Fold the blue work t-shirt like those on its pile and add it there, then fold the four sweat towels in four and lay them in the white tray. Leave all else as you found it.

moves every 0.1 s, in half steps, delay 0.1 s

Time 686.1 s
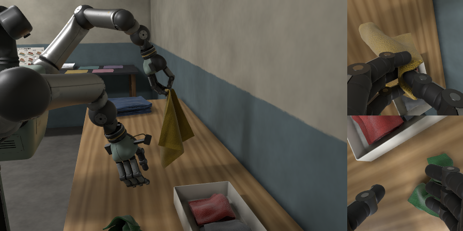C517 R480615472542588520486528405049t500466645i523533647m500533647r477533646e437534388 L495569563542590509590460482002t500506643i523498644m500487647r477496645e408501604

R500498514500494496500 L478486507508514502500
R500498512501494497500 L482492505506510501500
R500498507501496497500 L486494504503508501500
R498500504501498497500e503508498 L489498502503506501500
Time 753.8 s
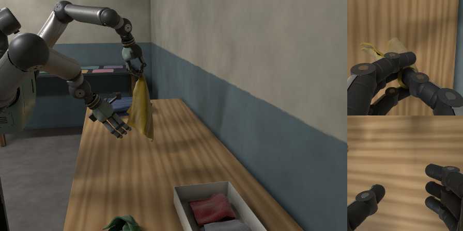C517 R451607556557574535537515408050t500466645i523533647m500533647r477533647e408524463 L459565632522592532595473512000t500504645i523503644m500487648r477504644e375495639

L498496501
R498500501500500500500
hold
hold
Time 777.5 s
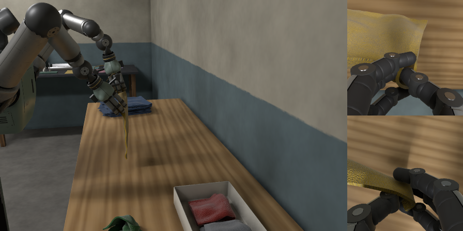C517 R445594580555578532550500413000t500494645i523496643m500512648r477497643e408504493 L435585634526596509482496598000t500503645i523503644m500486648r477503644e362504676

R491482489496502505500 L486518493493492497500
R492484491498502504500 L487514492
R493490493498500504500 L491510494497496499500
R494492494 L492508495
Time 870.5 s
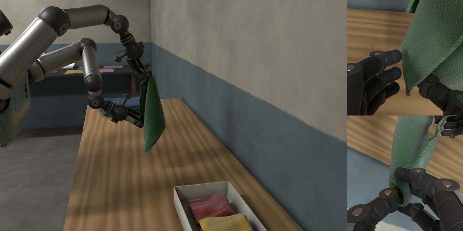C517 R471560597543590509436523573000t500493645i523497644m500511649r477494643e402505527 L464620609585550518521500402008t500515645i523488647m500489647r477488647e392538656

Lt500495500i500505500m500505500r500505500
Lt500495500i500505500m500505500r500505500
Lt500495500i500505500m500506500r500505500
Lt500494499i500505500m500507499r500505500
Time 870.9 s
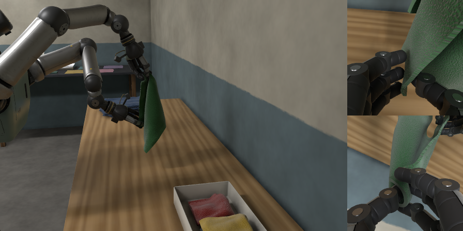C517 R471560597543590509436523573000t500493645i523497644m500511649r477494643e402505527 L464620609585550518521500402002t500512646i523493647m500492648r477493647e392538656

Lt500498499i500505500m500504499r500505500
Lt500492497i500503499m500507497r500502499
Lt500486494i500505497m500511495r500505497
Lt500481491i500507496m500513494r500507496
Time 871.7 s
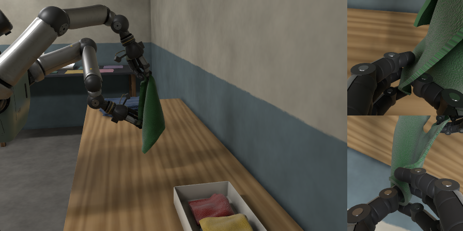C517 R471560597543590509436523573000t500493645i523497644m500511649r477494643e402505527 L464619609585550518521500402000t500509646i523502644m500491649r477501645e392538656

R497500495 L497498499
R496500491500502500500e497494492 L494498499
R496500486501504502500e500492488 L493498500498502501500
R492502481501504502500e504492481 L489496502499504503500
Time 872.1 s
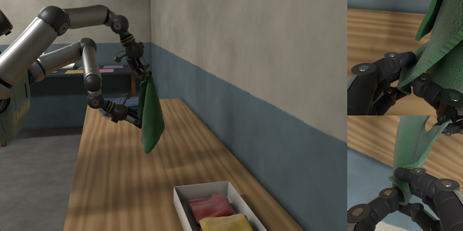C517 R471560597543590509437523574000t500493645i523497644m500511649r477494643e402504526 L463619609585550518521500402000t500509646i523503644m500491649r477501645e392538656

R490504478501504502500e505492475 L486494504500504504500
R489506472502506503500e504488469 L483492504499504506500
R487510465504510502500e502484463 L483488504500504507500
R486512459504512502500e506486458 L479486504500504507500
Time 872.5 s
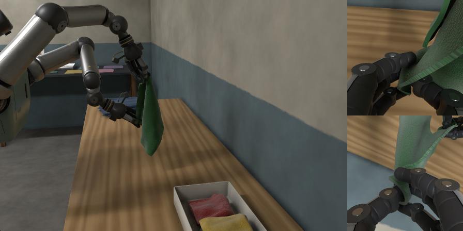C517 R469561592541591508439521576000t500493645i523497644m500511649r477494643e403502521 L461618611584553515518500402000t500508645i523504644m500491649r477501645e387536660

R484514458503510505500e512490456 L477484505500506507500
R484514458503510505500 L479482504498506508500
R483516459503512505500 L479482504499506510500
R483518459503512505500 L479482501501506509500
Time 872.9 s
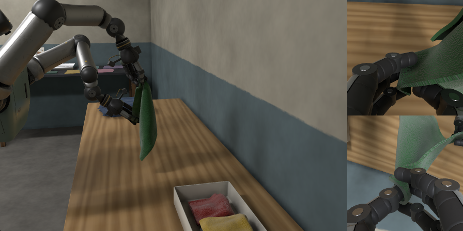C517 R467564584540591508445517582000t500493645i523497644m500511649r477494643e405499511 L457615612581558512514501401000t500508645i523505643m500491649r477501645e381534666

R484518460503512505500 L478480500500506507500
R482518461503510505500e499492465 L478480500498506508500
R483520463502510503500e493488467 L479480501498506508500
R482520464502512503500e500496467 L478478500501506509500
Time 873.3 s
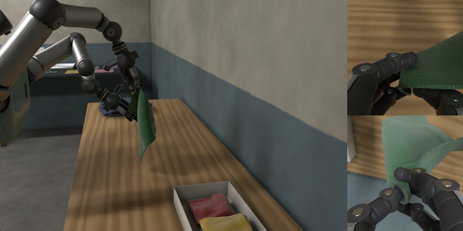C517 R463568575537593507452513587000t500493645i523497644m500511649r477494643e407498502 L452611612577563508510501400000t500508645i523505643m500491649r477501645e374532670

R482522464503512505500e509502466 L480476499501506509500m500515494
R483522463503512505500 L481478496498506508500
R483522466503510505500 L481478496498506508500
R480522470503510505500 L481476496501506509500
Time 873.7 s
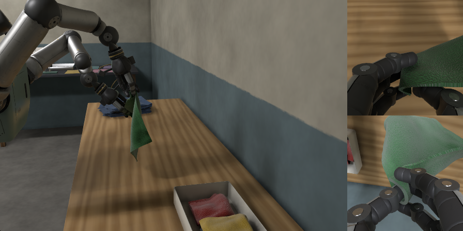C517 R460573568535594506459509591000t500494645i523497644m500512649r477494643e408498494 L448606612573568504505501400000t500508645i523505643m500491649r477501645e368529672

R480522470503512505500 L481476496501506509500
R482524469502512503500 L481476493498506508500
R480524470502510503500 L482474490498506508500
R480524473503510505500 L483474492500506507500
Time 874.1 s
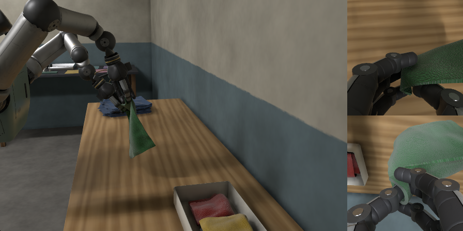C517 R456578561532595505467506594000t500494645i523497644m500512649r477494643e410500487 L444601612569572501500501400000t500508645i523505643m500491649r477501645e363527674

R480524473503512505500 L482474490500506507500
R481526474503512505500 L482474490499506510500
R480526477505510504500 L483474489499506510500e485480495
R484522479504510502500 L485476488500506507500
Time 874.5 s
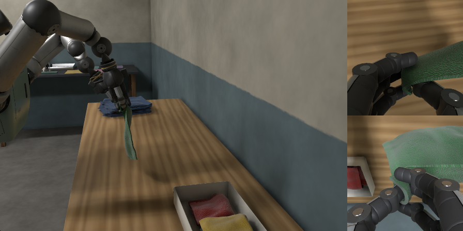C517 R452584555529596505475502597000t500494645i523497644m500512649r477494643e412502481 L440596610564577497496500400000t500508645i523505643m500491649r477501645e359524674

R485520481502510503500 L485480488500506504500
R486516485 L489484490500504504500
R488512489501504502500 L491486494500502504500
R492510491501506502500 L494490494499502503500
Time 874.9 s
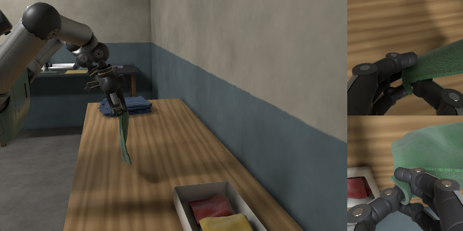C517 R449588552527596506481500598000t500494645i523497644m500512649r477494643e414504477 L437591607560580495492500400000t500508645i523505643m500491649r477501645e357521673

R494506494 L495494496499502503500
R496502498
L497498499
hold
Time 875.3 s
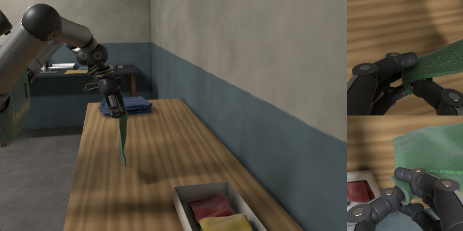C517 R448589551527596505483499599000t500494645i523497644m500512649r477494643e414505476 L437590607559581494490500400000t500508645i523505643m500491649r477501645e357520673

hold
hold
hold
hold
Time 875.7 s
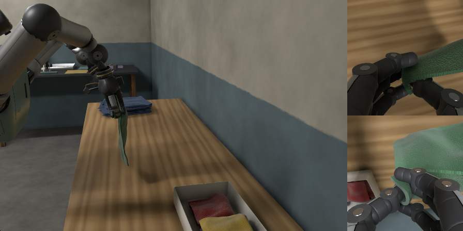C517 R448589551527596505483499599000t500494645i523497644m500512649r477494643e414505476 L437590607559581494490500400000t500508645i523505643m500491649r477501645e357520673

hold
hold
hold
hold
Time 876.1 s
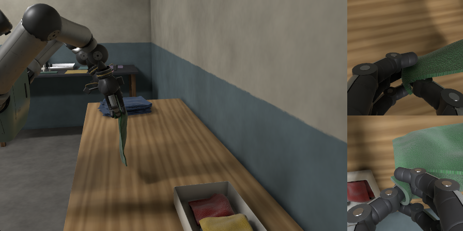C517 R448589551527596505483499599000t500494645i523497644m500512649r477494643e414505476 L437590607559581494490500400000t500508645i523505643m500491649r477501645e357520673

hold
hold
hold
hold
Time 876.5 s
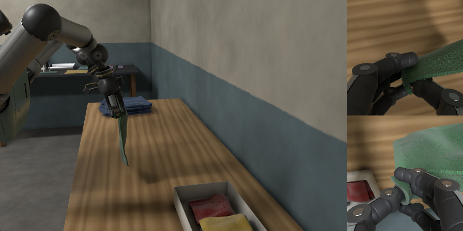C517 R448589551527596505483499599000t500494645i523497644m500512649r477494643e414505476 L437590607559581494490500400000t500508645i523505643m500491649r477501645e357520673

R497508499 L497506499
R497514499 L496514498500498500500
R496522500e505506504 L498522497
R496530500499500503500e507508507 L498528497501498502500
R498538501e514514507 L498536497501498502500
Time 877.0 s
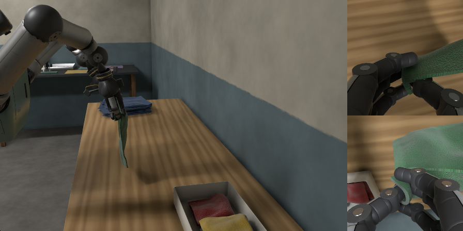C517 R448592551527596505483499599000t500494645i523497644m500512649r477494643e415506476 L436593606558581495491500400000t500508645i523505643m500491649r477501645e358521673

R501542502e519518507 L501542497
R503546501e519520507 L506546498
R507546500e519522507 L507546500500498500500
R511542502e518522510 L511542502
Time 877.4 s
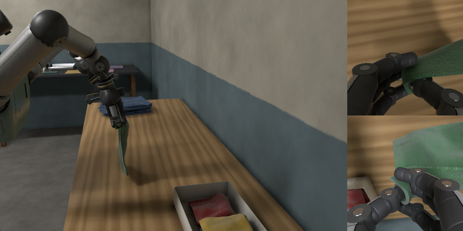C517 R449601551525597505483499599000t500494645i523497644m500512649r477494643e419509478 L437601606558582496492500400000t500508645i523505643m500491649r477501645e363524672

R514538503e518520510 L516538502500500500500
R519538504e517520511 L519536504
R525536505 L523536506
R529534505 L528532506
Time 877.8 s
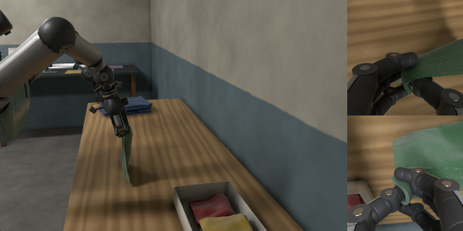C517 R452610552525597505483499599000t500494645i523497644m500512649r477494643e422514481 L441610607557582496493500400000t500508645i523505643m500491649r477501645e368528672

R532532505 L530532506
R532530505 L532532505
R532530505 L533530507e518514495
R532530505 L533528507
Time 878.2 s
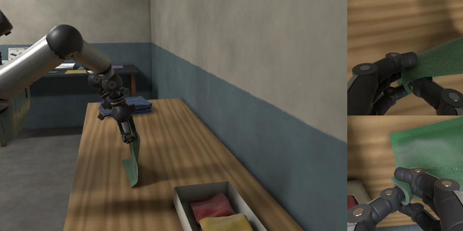C517 R460617554525597505483499599000t500494645i523497644m500512649r477494643e426519484 L448618608557582496493500400000t500508645i523505643m500491649r477501645e372533671

R533528507 L533528507
R533528507 L533528507
R532530505 L533526507
R532528505 L532526505
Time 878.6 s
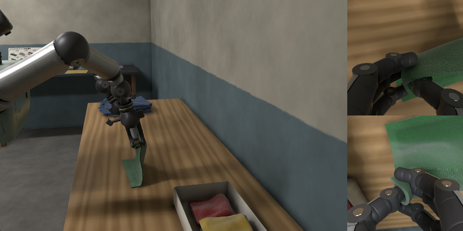C517 R467624556525597505483499599000t500494645i523497644m500512649r477494643e429524487 L456624610557582496493500400000t500508645i523505643m500491649r477501645e376536670

R534526504e509518518 L533526507
R535526506e509518521 L533526507
R533526507e510522520 L534526509
R535526506e509524518 L536526508
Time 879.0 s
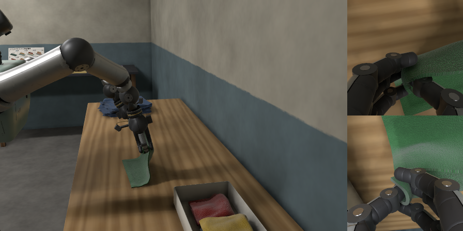C517 R475630557525597505483499599000t500494645i523497644m500512649r477494643e431529491 L464630612557582496493500400000t500508645i523505643m500491649r477501645e380540669

R535524506e508522519 L535524506
R532520505e506520517 L530518506
R527516504e505518516 L525514505
R518512502e503514512 L518510502
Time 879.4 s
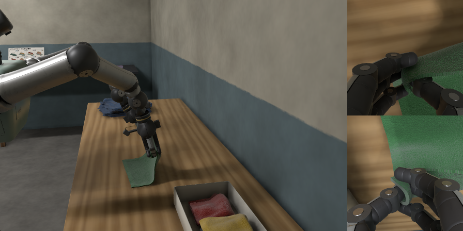C517 R483635559525597505483499599000t500494645i523497644m500512649r477494643e433534495 L472635613557582496493500400000t500508645i523505643m500491649r477501645e384544666

R511508502 L511508502
L506504501
R499500498
hold
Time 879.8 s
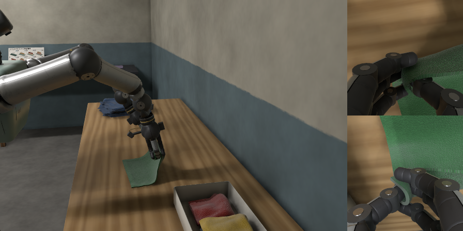C517 R486637560525597505483499599000t500494645i523497644m500512649r477494643e434536497 L475637614557582496493500400000t500508645i523505643m500491649r477501645e386545665

hold
hold
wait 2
R496500498502498499500 L493500497502498499500
R493502497501498497500 L487502494501496497500
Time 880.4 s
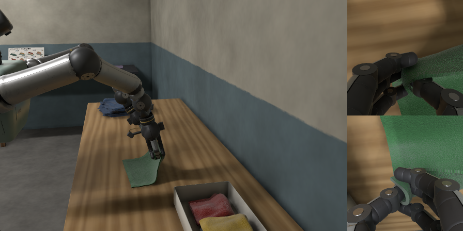C517 R486637559526596505483499598000t500494645i523497644m500512649r477494643e434536497 L475637614557582496493500400000t500508645i523505643m500491649r477501645e386545665

R488504496501496497500 L480506491501494497500
R485506495501494494500 L476508492500492496500
R481510493500490493500 L470512491500490496500
R478514493500490493500 L466516491500490496500
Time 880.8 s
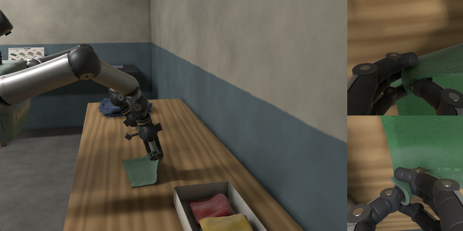C517 R484638559529596507479499598000t500494645i523497644m500512649r477494643e434535495 L471639613560580499498500400000t500508645i523505643m500491649r477501645e386546666

R477516491502490492500 L466518488500490496500
R476518492503490493500 L466518488501492497500
R475520490 L466520488e507504496
R475522490e509524485 L468522492e505504497
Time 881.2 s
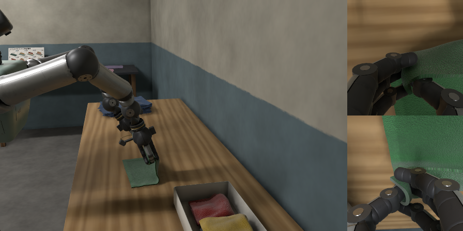C517 R479642557533594510472499596000t500494645i523497644m500512649r477494643e434535490 L464643611562579503504500400000t500508645i523505643m500491649r477501645e387548666

R472524494e510530486 L468524492
R473526491 L470524491
R473528491 L470526491
R474530493e506526494 L470528491e503530508
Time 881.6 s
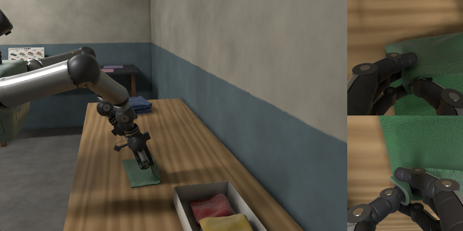C517 R474647555533594510472499596000t500494645i523497644m500512649r477494643e436540487 L458648609562579503504500400000t500508645i523505643m500491649r477501645e387549666

R474530493e510536489 L473526491e497538509
R477528494e506532491 L474528493e499534510
R478528493 L474528493e502526503
R480528494 L474528493
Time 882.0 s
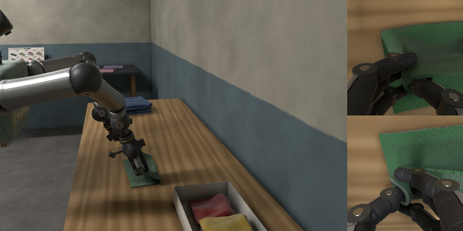C517 R469654554532594510472499596000t500494645i523497644m500512649r477494643e437546485 L452654607562579503504500400000t500508645i523505643m500491649r477501645e387556667

R482526495 L480524494
R485524495 L482522495
R490518495 L488516496
R493512497 L491510497
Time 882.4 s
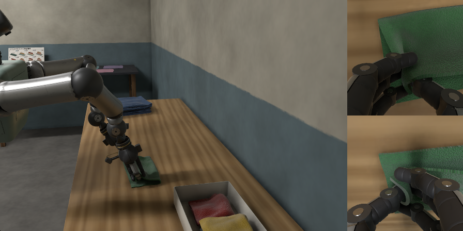C517 R466660553532594510471499596000t500494645i523497644m500512649r477494643e438549485 L448659606562579503504500400000t500508645i523505643m500491649r477501645e387560667

R496506498 L494506499
hold
L497500499500498500500
hold
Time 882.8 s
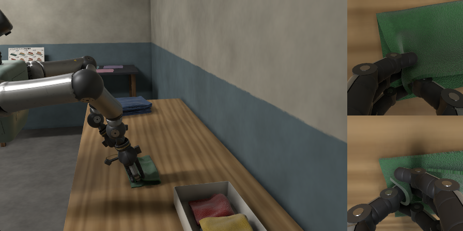C517 R465661553532594510471499596000t500494645i523497644m500512649r477494643e438551485 L447660606562579503504500400000t500508645i523505643m500491649r477501645e387561667

hold
R496500498 Lt500484492
R494500499t500511494i500502501m500486495r500503501 L494500499t500488494i500497501m500512495r500501500
R493500497t500502498i500508502m500492497r500510503 L493500497t500497498i500491503m500505497r500494501
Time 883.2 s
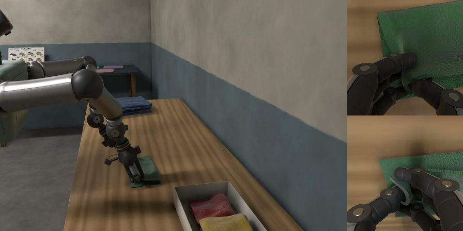C517 R465661553532594510472499596000t500494645i523497644m500512649r477494643e438551485 L447660606562579503505500400000t500508645i523505643m500491649r477501645e388561667

R492500498t500499500i500508503m500493498 L492500498t500499499i500490503m500504498r500494502
R491498497t500495500i500510503m500497498r500512503 L491498497t500503500i500489503m500500498r500490502
R489498498t500498500i500504502m500494497r500505502 L491496497t500500499i500495501m500503497r500495501
R488496496t500495500i500505501m500497497r500506501 L491496497t500503499i500494500m500500497r500494500
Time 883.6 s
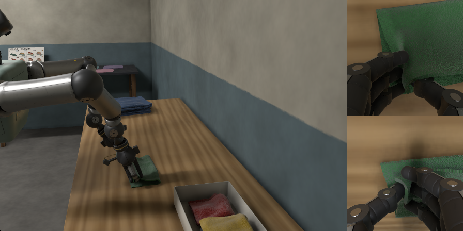C517 R464661553532594510472499596003t500491645i523506647m500511649r477505646e438550485 L445660605562579503505500400002t500510645i523494647m500490648r477493647e388561667

R488494496t500498499i500502500m500496497r500502500 L488496496t500501499i500498500m500501498r500499500
R487492494t500495499i500505500m500500497r500505500 L485492495t500505500i500495500m500498499r500496500
R484488494t500498499i500502500m500499498r500502500 L484488494t500504500i500497500r500498500
R484480494t500495500i500505500m500503499r500505500 L482480495t500506500i500495500m500495501r500495500
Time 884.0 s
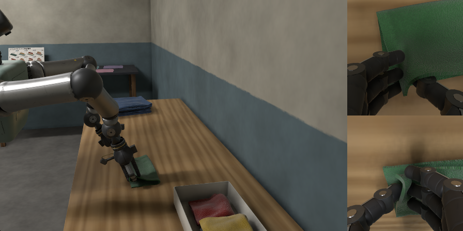C517 R461659552532594510472499596005t500487645i523510647m500509645r477509647e438550484 L443659605562579503505500400006t500513645i523490646m500490646r477490647e388561667

R485470495t500498500i500503500m500503501r500503500 L484470494t500502500i500498500m500497501r500498500
R486460497t500496501i500506500m500507502r500506500e493468500 L487460494t500504500i500495500m500495501r500495500
R487454499t500499500i500503500m500504501r500503500 L489454498t500501500i500497500m500497500r500497500
R492464505498500501500t500496500i500505500m500506501r500505500 L488458510497494502500t500504500i500495500m500495500r500494500
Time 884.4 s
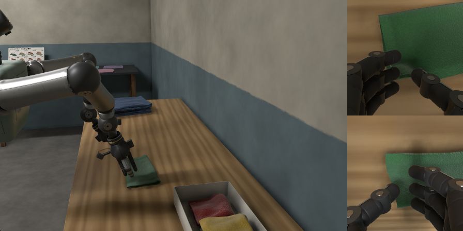C517 R458652551533594510472499596012t500484645i523514647m500514646r477514647e437545482 L440652603562579503505500400014t500517645i523485646m500485647r477485647e388557667

R496478512496500505500t500493500i500507500m500508500r500507500 L487466528493488507500t500507500i500493500m500493500r500492500
R499480524495498508500t500490500i500510500m500510500r500510500 L482464545490482511500t500510500i500490500m500490500r500490500
R499476532497498509500t500488500i500511500m500511500r500511500 L478456557487476513500t500512500i500489500m500489500r500489500
R500474533496498512500t500488500i500512500m500512500r500512500 L477452560485474514500t500512500i500488500m500488500r500489500e432466539
